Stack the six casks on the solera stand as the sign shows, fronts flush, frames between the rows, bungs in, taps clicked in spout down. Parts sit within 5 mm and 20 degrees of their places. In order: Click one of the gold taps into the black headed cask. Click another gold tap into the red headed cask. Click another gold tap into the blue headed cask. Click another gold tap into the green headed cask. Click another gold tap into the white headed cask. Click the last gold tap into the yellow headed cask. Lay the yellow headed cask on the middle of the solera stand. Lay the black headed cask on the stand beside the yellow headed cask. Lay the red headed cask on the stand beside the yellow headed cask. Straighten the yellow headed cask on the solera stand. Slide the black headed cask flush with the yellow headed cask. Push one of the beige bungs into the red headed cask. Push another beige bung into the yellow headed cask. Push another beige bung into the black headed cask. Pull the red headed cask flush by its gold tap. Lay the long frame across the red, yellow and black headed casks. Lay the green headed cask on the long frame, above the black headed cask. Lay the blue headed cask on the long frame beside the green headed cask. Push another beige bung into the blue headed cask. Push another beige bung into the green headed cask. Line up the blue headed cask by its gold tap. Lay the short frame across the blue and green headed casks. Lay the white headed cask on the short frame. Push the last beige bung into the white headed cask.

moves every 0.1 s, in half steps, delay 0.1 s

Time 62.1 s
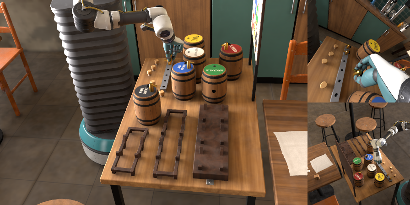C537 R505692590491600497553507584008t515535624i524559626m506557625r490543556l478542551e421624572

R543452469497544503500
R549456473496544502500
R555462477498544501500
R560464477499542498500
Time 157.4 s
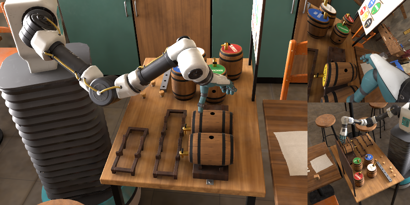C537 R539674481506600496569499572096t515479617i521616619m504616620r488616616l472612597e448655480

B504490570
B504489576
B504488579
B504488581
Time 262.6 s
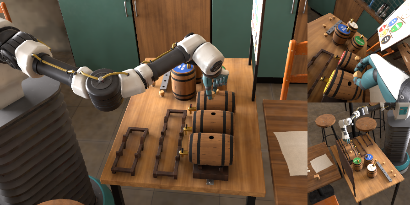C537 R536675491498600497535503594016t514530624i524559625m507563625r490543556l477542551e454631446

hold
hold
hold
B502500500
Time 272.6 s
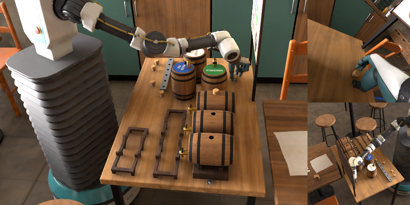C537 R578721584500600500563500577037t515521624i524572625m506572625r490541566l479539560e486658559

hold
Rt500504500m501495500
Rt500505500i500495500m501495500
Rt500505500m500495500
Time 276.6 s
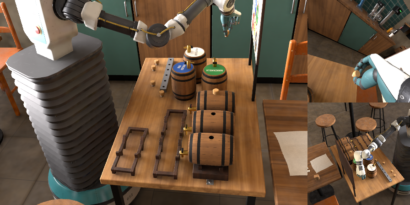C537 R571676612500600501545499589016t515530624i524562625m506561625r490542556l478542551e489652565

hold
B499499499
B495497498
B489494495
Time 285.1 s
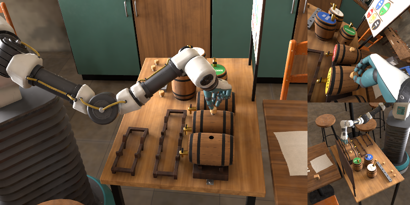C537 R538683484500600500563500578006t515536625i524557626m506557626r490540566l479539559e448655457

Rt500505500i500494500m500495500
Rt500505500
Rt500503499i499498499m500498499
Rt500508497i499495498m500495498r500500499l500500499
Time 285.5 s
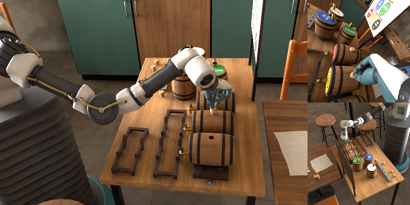C537 R538683484500600500563500578000t515541625i524552626m506551626r490540566l479539559e448655457

Rt501513495i498493497m499493496r500500497l500500497
Rt500505498i499497499m500497498l501500497
Rt500503499m500499499r500500497
R498498501t500503499r500500497l501501498
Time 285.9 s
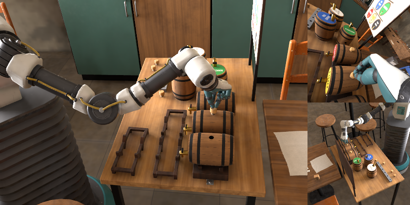C537 R538683484500600500563500578000t515542624i524550625m506550625r490540563l479539557e448655457

R498504501r500501498
R499510503499502498500l500501499
R498512501
R496514502
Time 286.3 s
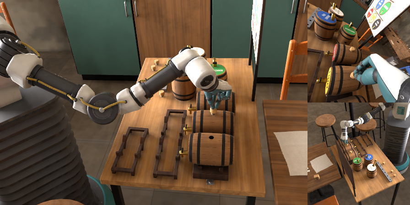C537 R538684485500600500563500578000t515542624i523551625m506550625r490541561l479540555e448656457

R496522500t501509497i499496499m499496498
R498530501t502515495i498493498m499493497r499501498l500501499
R500536500t502516494i498493497l500500498
R500536500r500501497l500500498
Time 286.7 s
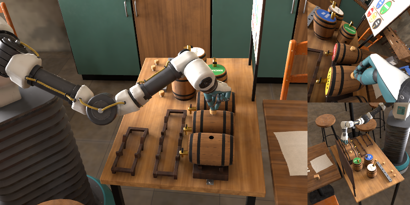C537 R538686485501600500563499577000t515543624i523550626m506549625r490541560l479541554e447657457

Rr500501497l500501498
Rl500501498
Rr500501498
hold
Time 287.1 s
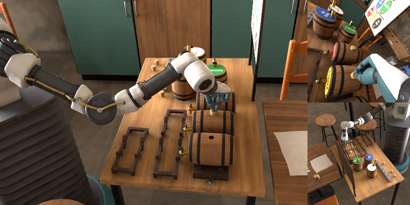C537 R538686485502600500563499577000t515544624i523550625m506549625r490542557l478541552e448657458

hold
hold
hold
hold
R496530502
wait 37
R498506501
R496482502t502513495
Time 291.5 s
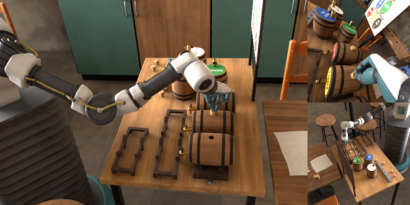C537 R538686485502600500563499577000t515544623i523550625m506549625r490543556l478541551e447657457

R494464507499498503500t501505497i500500499m500501498r500499502l500500501
R487452516500496500500t500489501i501512501m501514501r500497504l501497503
R469468539498490501500t500479501i501520500m501522500r500498508l501498505
R455490562498486501500t500478501i501518500m500520501r500499507l500499504
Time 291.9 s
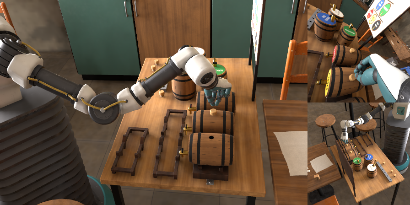C537 R537681488500600500561500579010t515536624i524560626m506561625r490540560l479539554e448656458

R442504585497482503500i500512500l500500503
R438506595497478503500t500494500m500504500
R432508598498478501500r500500502l500500502
R431510598500478500500r500500501
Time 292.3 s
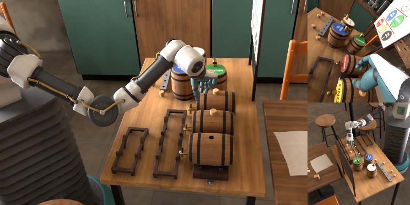C537 R527682502499600498552502586035t515522624i524572625m506572625r490540565l478539557e446661462

R429514595500478500500l500500502
R429514595501478502500
R429516595501480502500l501500501
R428514597500480500500
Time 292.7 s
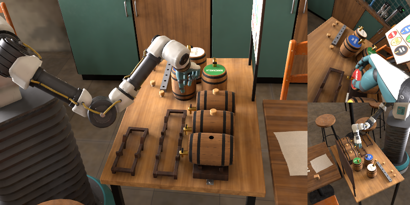C537 R512685523499600498537502593036t515521624i524572625m506572625r490540566l478539559e440672474

R428516597500480500500
R429518595500480500500
R433520595503480501500
R437522598503480501500
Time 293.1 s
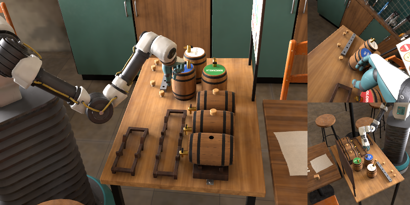C537 R498689541499600498525502597036t515521624i524572625m506572625r490540566l479539559e432678489

R445524601503480501500
R451528605502480499500
R455532605502482499500
R460534606502484499500
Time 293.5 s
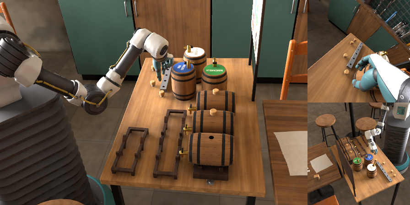C537 R489695561499600499512501599036t515521624i524572625m506572625r490540566l479539559e424680506

R462538607502484499500
R465540603501484497500
R467536592501486497500
R471530577501490497500
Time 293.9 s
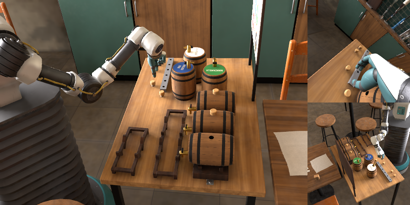C537 R483702579500600500503500600036t515521624i524572625m506572625r490540566l479539559e419677517

R481534547500494500500
R490540522
R497530503
hold
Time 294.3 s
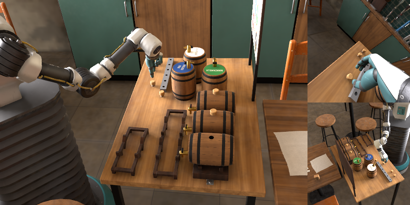C537 R480710587500600500499500600036t515521624i524572625m506572625r490540566l479539559e417674523

R498498501501500497500
hold
hold
R496514500
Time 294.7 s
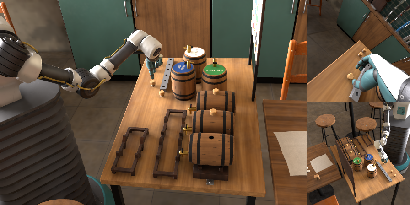C537 R480711587501600500499500600036t515521624i524572625m506572625r490540566l479539559e416675523

R495534498500498500500
R495548498
R497544499
R496532500
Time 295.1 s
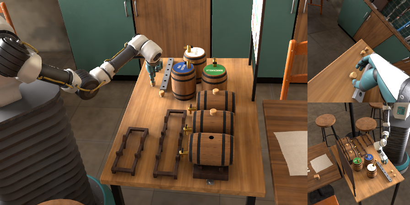C537 R480717587500600500498500600036t515521624i524572625m506572625r490540566l479539559e416676522

R496520500
hold
R498500501
hold
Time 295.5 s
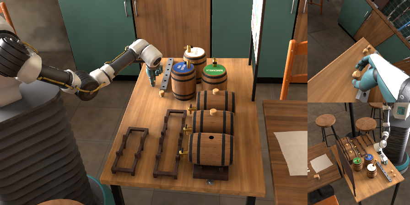C537 R479721587500600500498500600036t515521624i524572625m506572625r490540566l479539559e415677522

Rt500505500i500495500m500495500
hold
Ri500494500
Rt500504500i500494500m500495500
Rt500504500i500494500m500495500
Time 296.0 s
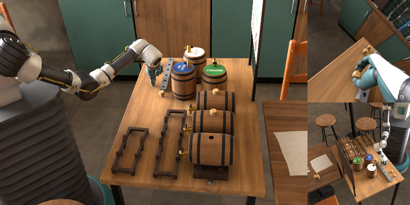C537 R479721587500600500498500600025t515527624i524565626m506567625r490540566l479539559e415677522

Rt500504500i500494500
Rt500504500i500494500m500495500
Rt500499500i500499500m500495500
Rt500502499i499497499m500499500
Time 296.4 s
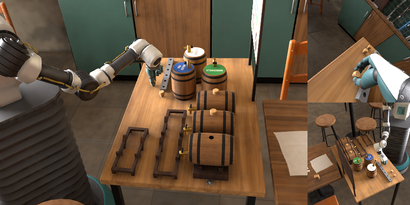C537 R479721587500600500498500600019t515528625i524561626m506562626r490540566l479539559e415677522

Rt501509498i499495498m500499499r500500499
Rt501515496i499493498m500497498r500500497l500500497
Ri499494498
Ri499493498m499495498r500500497
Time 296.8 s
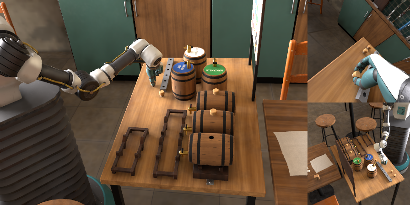C537 R479721587500600500498500600017t515530624i524561626m507562625r490540564l479539557e415677522

Rr500500497l501501498
Rt502512497r500500497l501501498
Ri498492498m500494498r500500497l501501498
Rr500500497l500500498
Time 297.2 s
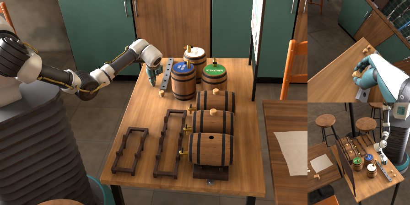C537 R479721587500600500498500600017t515530624i524560626m506562625r490540560l479540555e415677522

R497492499l500500498
R497472499t502513497r500501497l500500498
R498448496
R503440475500504500500
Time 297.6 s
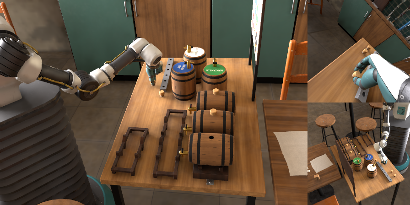C537 R479719587500600500498500600017t515530624i524560626m506562625r491541558l479540552e415677522

R508448447501506502500t502514496m500494497r499501499l500501499
R515452416501510502500t502515496i498491497
R521448400503512501500t502516495m500493497r499501499
R525446388500512500500r500502499l500501499
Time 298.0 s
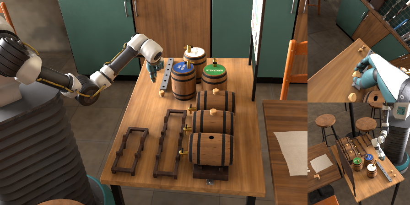C537 R482709575500600501503499600016t515530624i524560626m506562625r490542556l479541551e416679517

R526450385500512500500
R533454387498514501500
R538460389498516501500
R546462387498516501500
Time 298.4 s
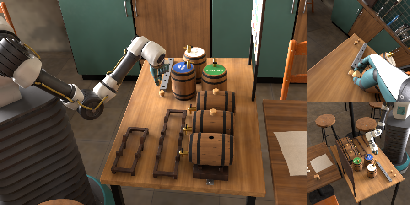C537 R488700554500600501512499599016t515530624i524560626m506562625r490543556l478542551e422684500

R549462389498516501500
R551464390499516503500
R552466391499516503500
R552466391498516501500
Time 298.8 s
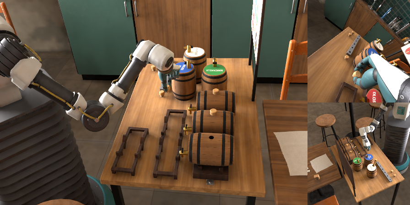C537 R499693530499600500523500597016t515530624i524560626m506562625r490543556l478542551e433679473

R552464391498518501500
R550466390498518501500
R551466388498518501500
R549468389498518501500
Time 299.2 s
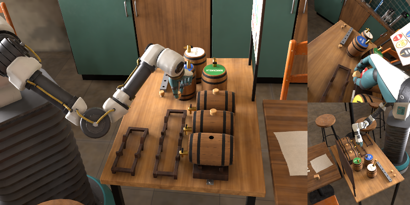C537 R510687508498600499535502594016t515530624i524560626m506562625r490543556l478542551e438668454

R549466389500518500500
R547468389499520498500
R546470387499520498500
R544472386499520498500
